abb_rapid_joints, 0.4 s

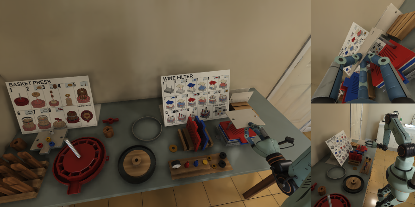R joints 60 50 128 120 96 1, 401 -315 1004, 100 0 1, 1 -1 -100, 0, tips 0 -10 146, 6 4 145, -5 3 146. Torso joints 304. Base. Head -9 44. Camera 52 197 1561, 71 -11 -69, -15 -99 0
MoveAbsJ [60.3,50.2,127.9,120.1,95.5,0.8], vmax, fine, tool0;
g_MoveTo 0.0;
Set_thumb [0.0,-10.2,146.2];
Set_index [6.0,3.8,145.0];
Set_middle [-5.4,3.5,145.6];
Set_torso [304.1];
Set_base [0.0,0.0,0.0];
Set_head [-8.9,43.7];

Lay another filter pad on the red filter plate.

MoveAbsJ [59.8,52.2,127.1,121.0,96.7,-0.8], vmax, fine, tool0;
g_MoveTo 15.1;
Set_thumb [-1.0,12.9,131.3];
Set_index [-7.5,-12.2,132.9];
Set_middle [9.6,-16.5,129.6];
Set_base [0.2,-0.2,0.0];
